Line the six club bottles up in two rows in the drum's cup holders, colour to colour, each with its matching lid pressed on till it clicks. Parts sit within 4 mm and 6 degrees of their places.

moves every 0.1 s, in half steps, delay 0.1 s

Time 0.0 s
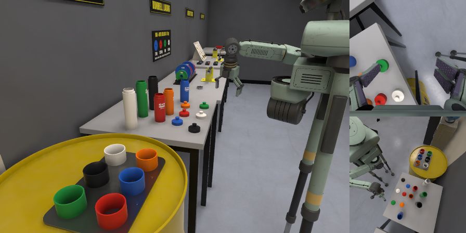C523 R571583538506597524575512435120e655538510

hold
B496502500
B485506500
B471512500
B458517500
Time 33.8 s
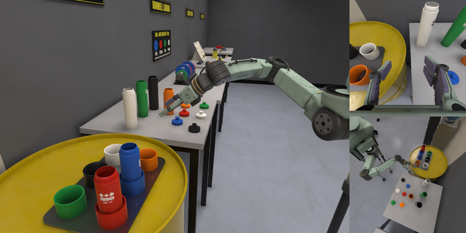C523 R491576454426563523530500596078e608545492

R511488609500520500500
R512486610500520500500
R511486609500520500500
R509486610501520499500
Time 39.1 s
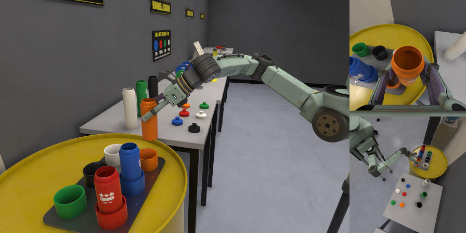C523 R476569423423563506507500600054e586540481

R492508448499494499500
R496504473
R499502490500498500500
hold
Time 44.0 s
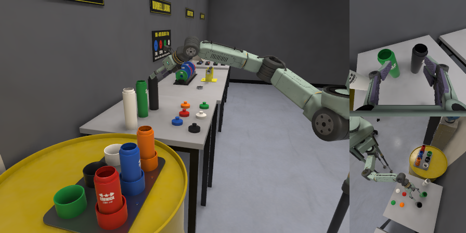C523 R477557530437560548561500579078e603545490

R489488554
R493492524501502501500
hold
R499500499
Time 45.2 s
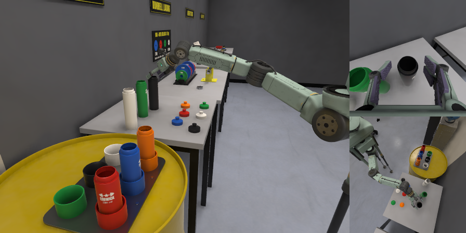C523 R470564547439560552565500576078e590550487

R492552509
R497536503
R500516500
R500506500
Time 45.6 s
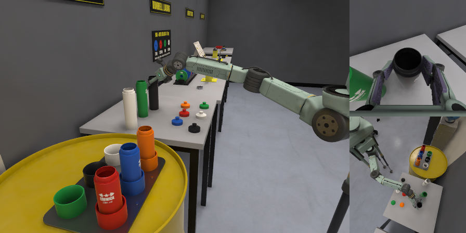C523 R468576549439559553565500576064e589556488

hold
hold
R513486487
R527470473500498500500
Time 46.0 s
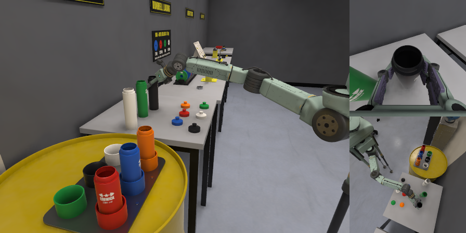C523 R468576549439559553565500576054e589557488

R539450452500492500500e558464518
R543440433499488499500
R537442416500484497500
R526448405499484499500
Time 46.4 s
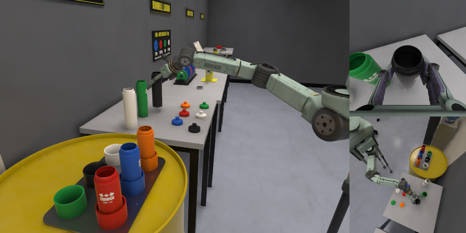C523 R474569542437559551563500578054e600551491

R512460399499484499500
R499468395500484500500e517476497
R486476391500484500500e503478494
R481482388499484499500e491482492
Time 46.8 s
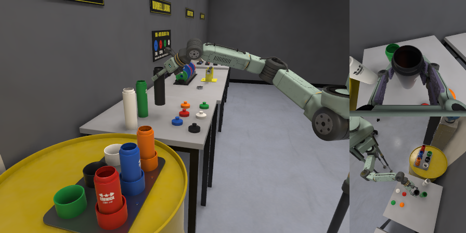C523 R478559519431559543553500585054e608545492

R472492391499484499500e479488490
R467496391500482500500e472492489
R465496393500482500500e466492486
R465498393500484500500e463492483
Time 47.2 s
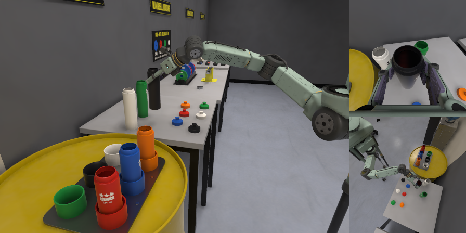C523 R473556496427559534542499591054e604542490

R465500393500484500500e460494483
R465500396500484500500e457494481
R465498393499484501500e455494478
R467498394499484501500e455494475
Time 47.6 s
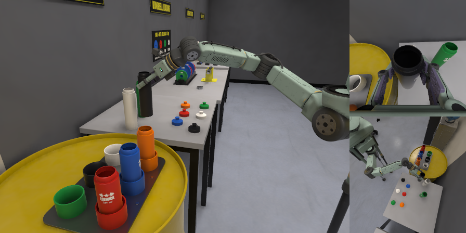C523 R467556475424559527532499595054e595541486

R465498396500484500500e452494472
R465498393500484500500e449496469
R465500396500484500500e449496466
R467500397500484500500e449498464
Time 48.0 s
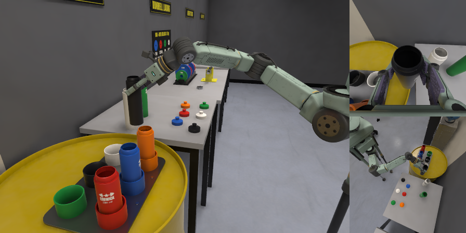C523 R458556450421559516520500598054e585539480

R467500397500484500500e449498461
R465498393499484501500e447498457
R467500394499484501500
R468500396500484500500
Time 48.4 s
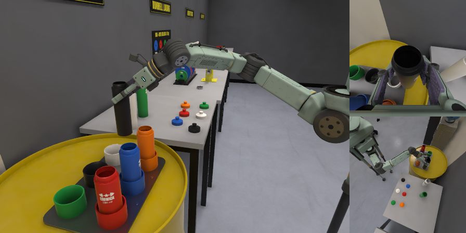C523 R451556427420559507508500600054e574539472

R467502397500484500500
R465504396500484500500e451502444
R465506396499484501500e451504441
R470506403499486501500e457506444
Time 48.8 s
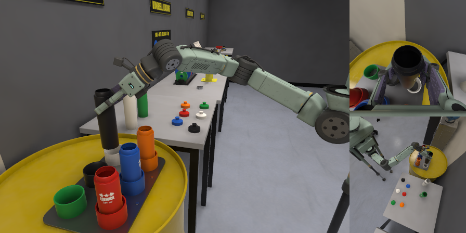C523 R444556405420560498497500600054e563540460

R475510422500490500500
R484508448501494501500
R493504473
hold
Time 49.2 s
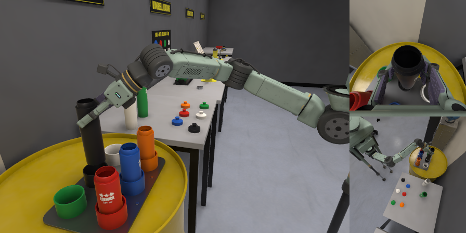C523 R438558388420560492489500599054e555541450

hold
hold
hold
R500522500
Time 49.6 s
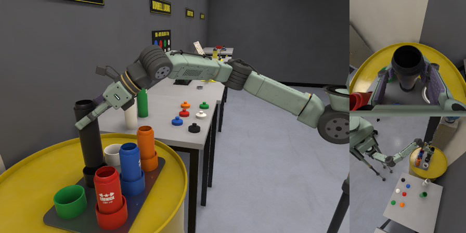C523 R438558387420559491489500599054e555541449

R500548500
R500566500
R500568500e499526513
R500554500e499518507
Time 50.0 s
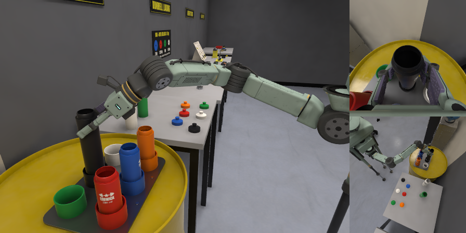C523 R438567387420559491489500599054e554545451

R500536500
R500516500
hold
hold
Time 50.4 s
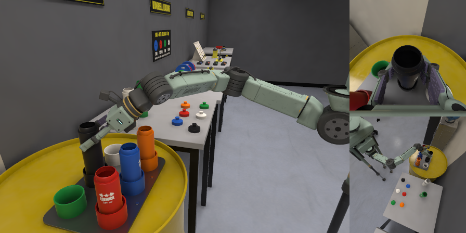C523 R438575387420559491489500599054e554548452

R500502500499500499510
hold
R500500500500500500500
hold
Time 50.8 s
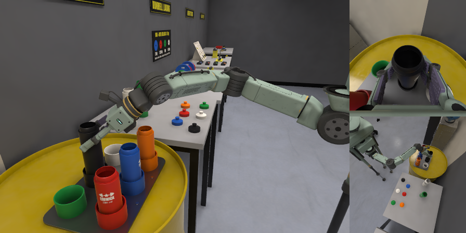C523 R438575387420559491489500599057e554549452

R513496504500500500514
R534490508500502500500
R553480524500506500500
R567472546500510500500
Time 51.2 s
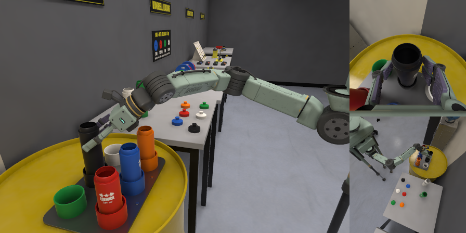C523 R441574388420559491489500599074e556548455

R564468572501514499500e554468556
R552470590501516499500e557470553
R535472599500516497500e554478548
R522476606500518497500e550488543
